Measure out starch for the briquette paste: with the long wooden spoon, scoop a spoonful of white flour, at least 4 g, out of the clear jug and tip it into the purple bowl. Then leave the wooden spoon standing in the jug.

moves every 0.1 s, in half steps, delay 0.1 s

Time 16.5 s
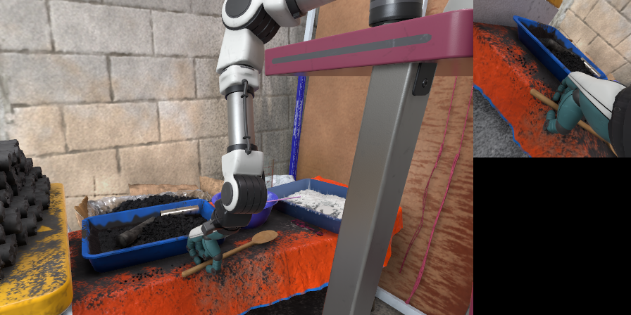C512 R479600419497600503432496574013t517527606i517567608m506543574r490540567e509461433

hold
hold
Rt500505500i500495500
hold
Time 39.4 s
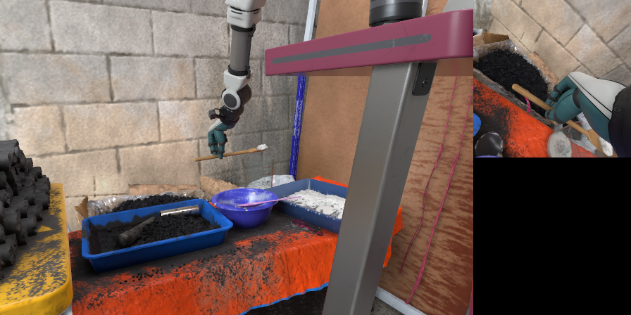C512 R483553524502599510448493585007t515535624i524556625m506556626r490543556e517427444

R495502479507500501500
R489504462511500500500
R486504448514500500500
R480504434510500501500
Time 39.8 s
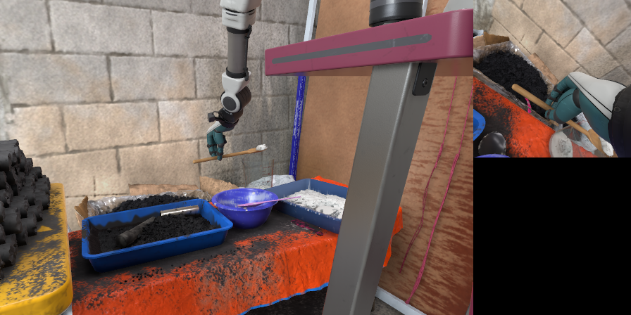C512 R482554520502599514448489585007t515534624i524556625m506556626r490543556e511429437

R477502423506500500500
R477502420
R474502417
R472504416500500500500
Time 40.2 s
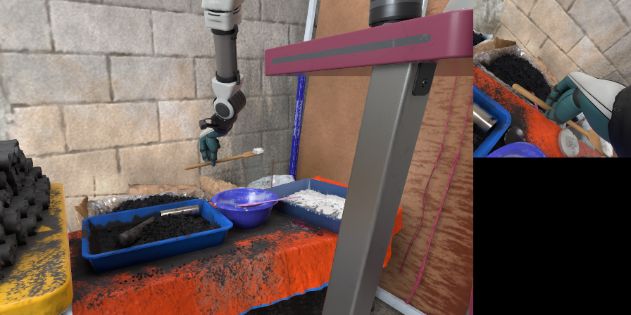C512 R477556505502598519448485584007t515534624i524556625m506556626r490543556e501430420

R472506416500500503500
R475510421499500504500e477512431
R474514420497500503500
R474514420497500503500t502521492i498491497
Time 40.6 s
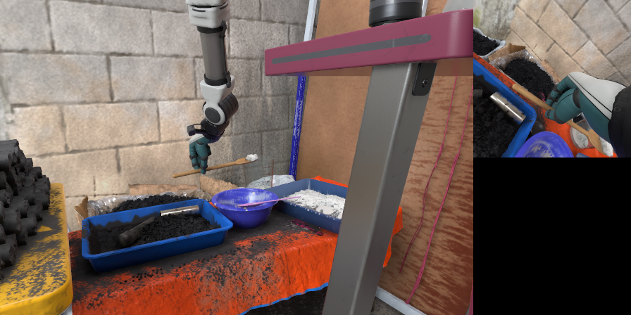C512 R471558487500598518448484584007t515534624i524556625m506556626r490543556e495431404

R472512419496500504500
R474512423497500506500
R475512424497500506500
R481504435495500509500
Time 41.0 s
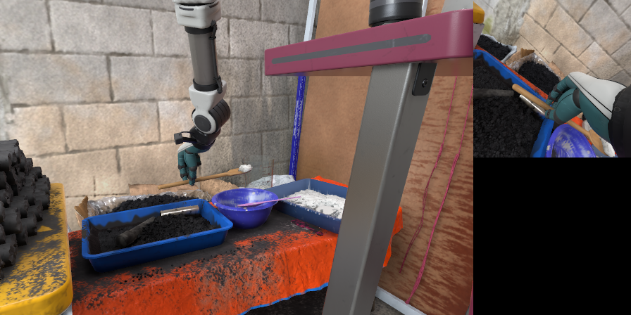C512 R464561470496599516449484584007t515535624i524556625m506556626r490543556e492433390

R487494449490500513500
R497482475485500522500
R506472494481500529500
R513466507480500533500e528454604
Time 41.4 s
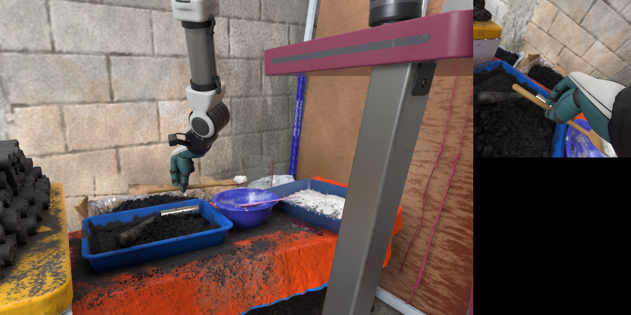C512 R461561459486599510450485585007t515535624i524556625m506556626r490543556e493429390

R519466509480500533500
R523468514480500533500
R526466516478500535500
R530466518477498533500
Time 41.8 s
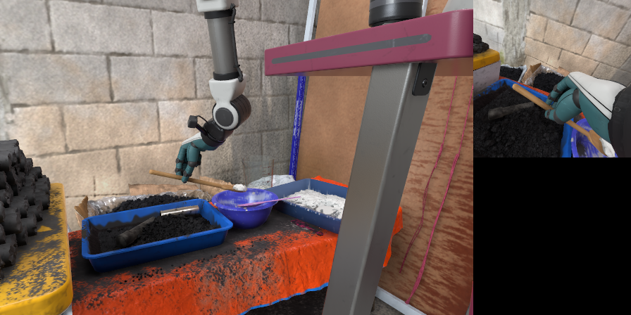C512 R463554460463593496454485588007t515535624i524556625m506556626r490543556e499421411

R533464520477498533500
R539466523480500533500e552500591
R540468524480500533500e552508582
R543470527478498535500e556514583
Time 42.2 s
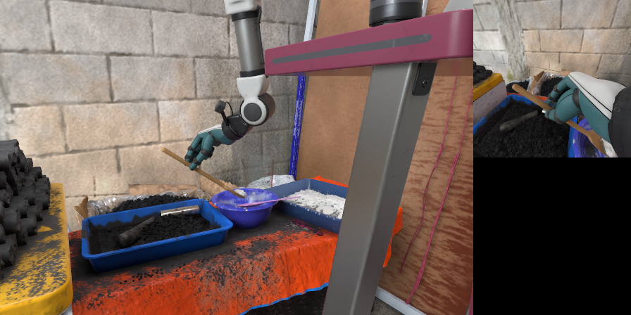C512 R469547464441579483458488590007t515535624i524556625m506556626r490543556e510418431

R546474527478498535500
R547476528480500533500
R549478530480500533500
R552478530478500535500
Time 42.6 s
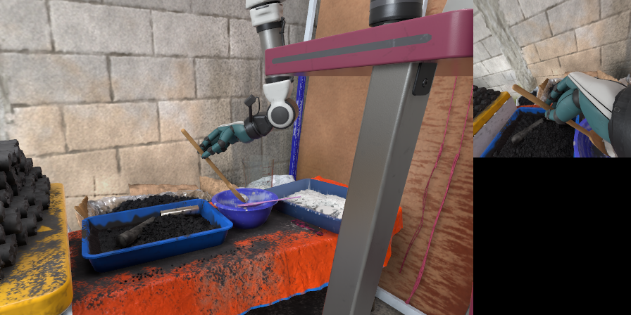C512 R478541469424559472460492591007t515535624i524556625m506556626r490543556e522422448

R555480533478500535500e562540562
R553482531481498532500
R549486530482498530500
R539490523486500523500
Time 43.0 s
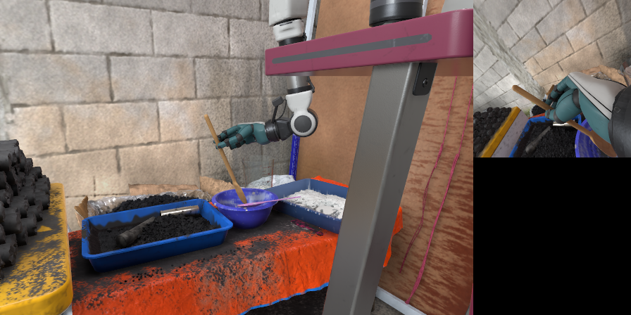C512 R489536476413534464461496592007t515535624i524556625m506556626r490543556e536429461

R524494515491500516500
R511496505
hold
R500496497500500500500
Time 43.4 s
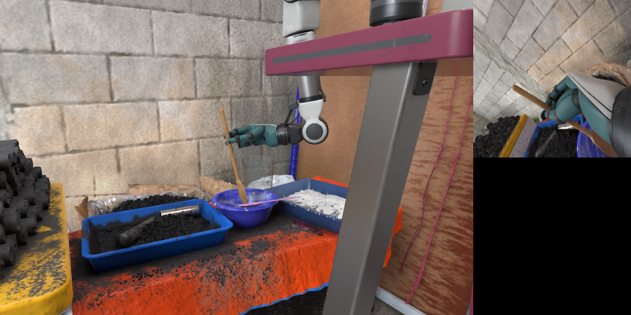C512 R495535480410520462461498592007t515535624i524556625m506556626r490543556e543434467

hold
hold
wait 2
R496498499
hold
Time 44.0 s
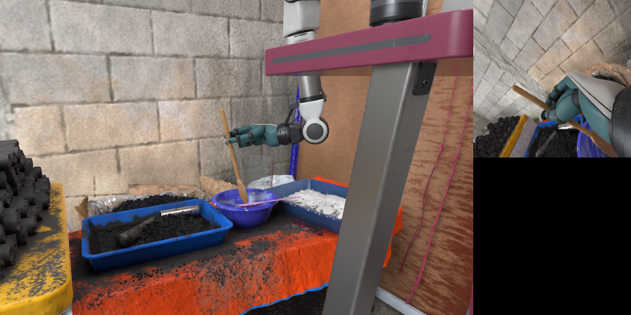C512 R495534480410520462461499592007t515535624i524556625m506556626r490543556e543434467

hold
hold
R503476506
R503452517e503458497
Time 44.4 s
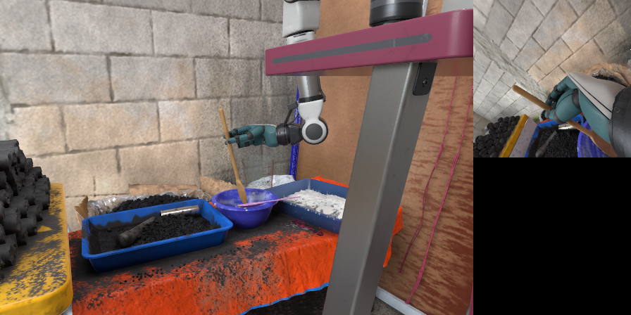C512 R494535480410520462461499592007t515535624i524556625m506556626r490543556e543434467

R505430532e507436493
R508418546501500499500e514426494
R512422566503500497500e523434497
R515440580504500496500e524454501
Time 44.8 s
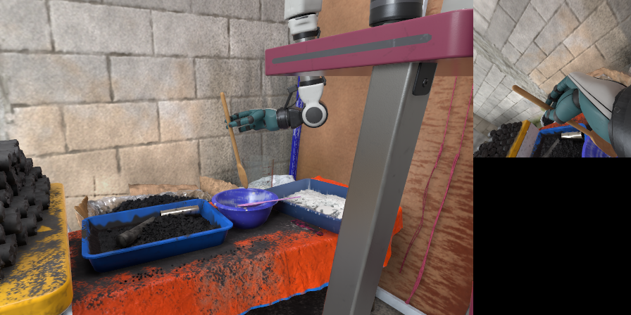C512 R496521487410520462461498592007t515535624i524556625m506556626r490543556e545421466

R516448590506500497500e524468504
R517450593507500496500e524476506
R517458596506500494500e524488509
R518468597504500496500e524502512
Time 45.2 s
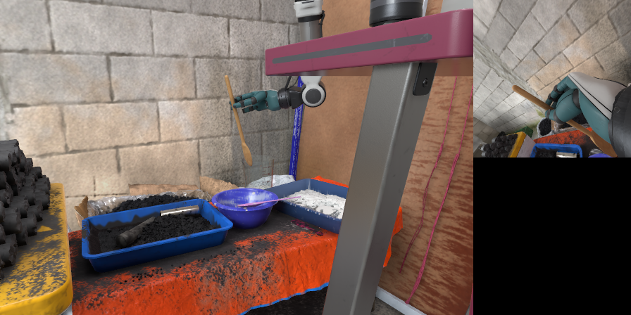C512 R499510506410524463461496592007t515535624i524556625m506556626r490543556e550413466

R518482597503500497500t501521492m499490495e523524519
R518500597503502497500
R515524583
R512548563501502499500
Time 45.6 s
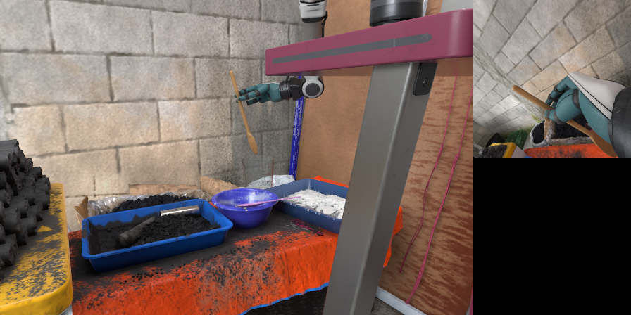C512 R503507528411528463460495592007t515535624i524556625m506556626r490543556e556417470

R505568535
R500580517503502497500
R497582506504502496500
R497574497506502494500
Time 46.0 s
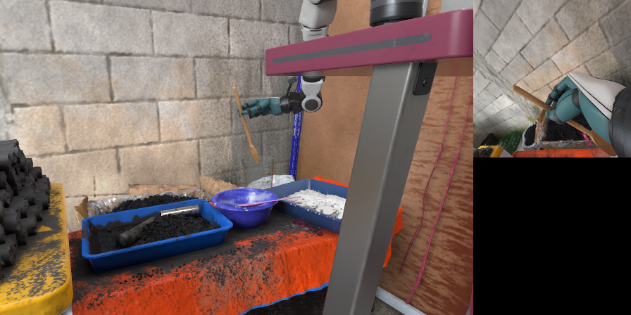C512 R505521538412529463460495592007t515535624i524556625m506556626r490543556e559434475

R497574494505500491500e493564499
R496568496505500491500e490560496
R494558494505502491500
R494544494505502491500
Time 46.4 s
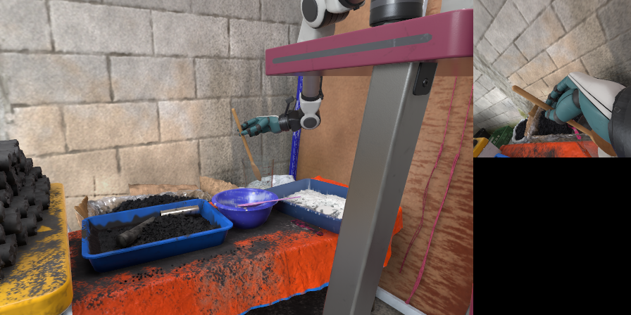C512 R504538538414535464460494591007t515535624i524556625m506556626r490543556e559448475

R494534494505500491500
R494530494505500491500
R494524494505502491500
R494520494505500491500
